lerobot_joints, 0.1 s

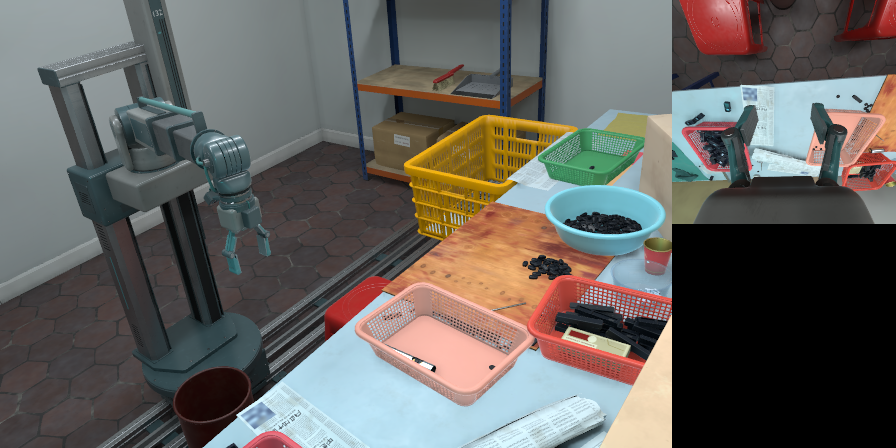R joints 18 98 147 147 0 -98 -18, 759 -232 992, 0 0 -100, 0 100 0, 69. Torso joints 624. Base. Camera 1670 -860 1629, -63 61 -47, 74 66 -12
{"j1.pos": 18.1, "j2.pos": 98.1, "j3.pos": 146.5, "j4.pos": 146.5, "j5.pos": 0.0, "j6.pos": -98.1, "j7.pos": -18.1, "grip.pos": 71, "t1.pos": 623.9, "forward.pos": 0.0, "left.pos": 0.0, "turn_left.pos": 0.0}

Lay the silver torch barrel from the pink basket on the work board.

{"j1.pos": 15.3, "j2.pos": 96.1, "j3.pos": 163.9, "j4.pos": 163.9, "j5.pos": 0.0, "j6.pos": -96.1, "j7.pos": -15.3, "grip.pos": 30, "t1.pos": 623.9, "forward.pos": 0.0, "left.pos": 0.0, "turn_left.pos": 0.0}
